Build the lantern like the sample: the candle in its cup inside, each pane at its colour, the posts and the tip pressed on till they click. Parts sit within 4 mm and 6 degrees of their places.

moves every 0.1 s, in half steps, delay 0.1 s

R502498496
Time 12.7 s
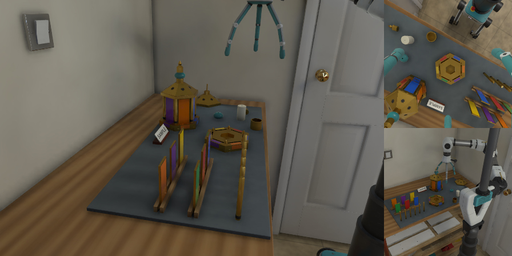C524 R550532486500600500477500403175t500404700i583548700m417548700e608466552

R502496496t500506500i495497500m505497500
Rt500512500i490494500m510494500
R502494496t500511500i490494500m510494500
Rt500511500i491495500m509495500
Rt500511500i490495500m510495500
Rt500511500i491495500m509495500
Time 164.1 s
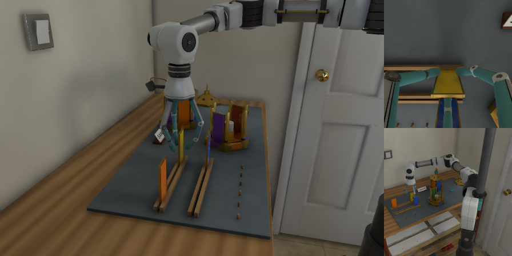C524 R491592434500600500566500575034t500477700i520511699m480512700e547500501

Rt500506500i496498500m505497500
Rt500506500i496498500m504497500
Rt500506500i496498500m504497500
Rt500506500i496498500m504497500
Rt500506500i496497500m505498500
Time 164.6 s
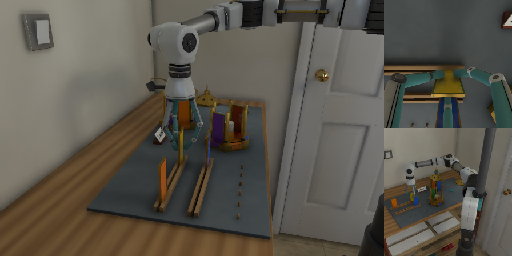C524 R492592434500600500566500575017t500487700i514508699m486508700e547500501

Rt500506500i496497500m505498500
Rt500506500i496497500m505498500
Rt500500499i496498500m500499499
Rt500499499i496498500m500499499
Ri496498500
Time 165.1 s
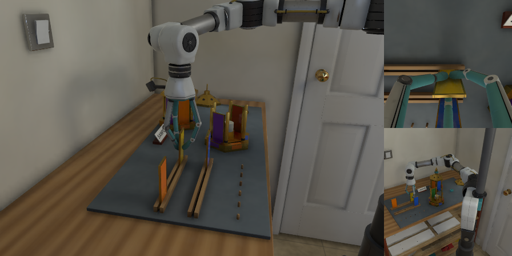C524 R492592433500600500566500575006t500493700i508504699m490506700e547500501

Ri496498500
Rt500503499i497498498m504498498
Rt500507497i492496496m510495496
hold
R503492499m509495497
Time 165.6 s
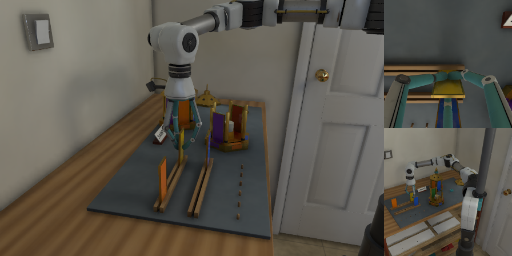C524 R492592434500600500566500575003t500493699i505502699m490506699e547500501

R503470499
R503442499
R505406502499508502500
R509380509500516500500
R517370525498528499500
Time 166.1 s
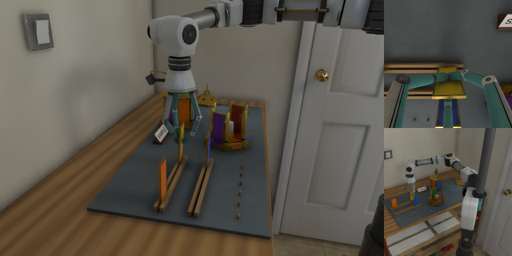C524 R492586434500600500567500575002t500494698i505502699m490506699e548498502

R527374543498534499500e527452552
R538396561498542499500e534466566
R545418575498546499500i493496497e544478579
R556440591499548497500e555492593
R562452605497546497500
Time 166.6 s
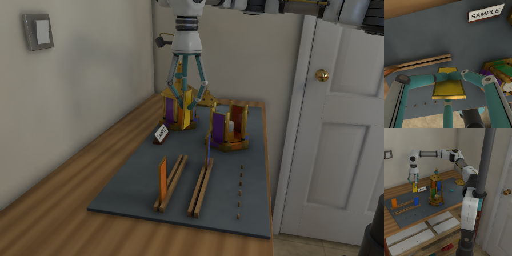C524 R496563442500600498582501557002t500494698i505502699m490506699e553490513

R571456615497546497500
R573458621497544497500
R573458621499544497500
R573460621500544496500
R570464617500544496500
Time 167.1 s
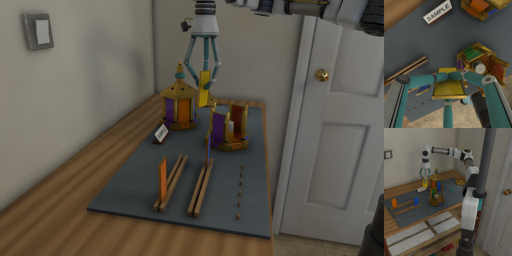C524 R510554465500600496596501528002t500494698i505502699m490506699e569492534

R568472612500546496500
R562490600497548497500
R555516586497548497500
R542556567498542495500
R531592547500534496500
